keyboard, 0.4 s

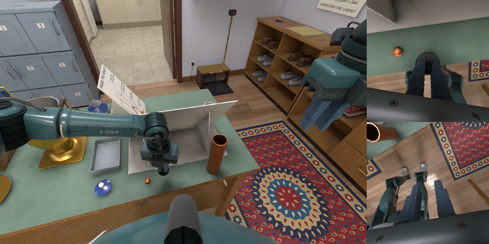R 259 231 231, 0 100 0, 100 0 1, 22. L -71 522 300, 1 100 0, 99 -1 -14, 11. Base. Head 0 45. Camera 610, 0 70 71, 100 0 0

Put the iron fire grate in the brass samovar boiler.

L> a43 r30 s11 q4 x11
